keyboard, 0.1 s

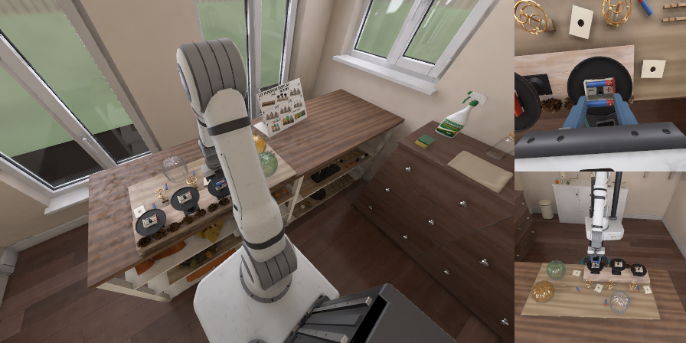R -175 647 494, 0 100 1, 85 0 53, 43. Base. Head -40 49. Camera 791, 0 76 66, 100 0 0

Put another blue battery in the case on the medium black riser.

> x11
